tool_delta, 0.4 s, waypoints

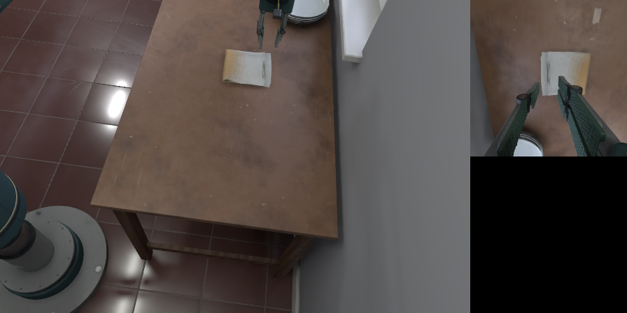R 186 881 1030, 0 100 0, -100 0 9, 46. Camera 1801, 6 86 51, 100 -7 0

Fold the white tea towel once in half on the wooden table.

R501555572500500500500
